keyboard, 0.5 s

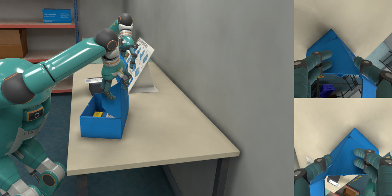R -97 363 947, 10 89 44, -75 36 -56, 42, tips 0 -30 145, 12 29 146, -12 29 146. L -86 358 1274, 7 89 -46, 71 -37 -60, 43, tips 0 30 145, 12 -29 146, -12 -30 147. Base. Camera 591, 1 38 93, 100 -3 0

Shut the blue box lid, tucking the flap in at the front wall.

R> a8 f3 w16 e5 j2 L> a6 f4 s14 k1 q4 j3
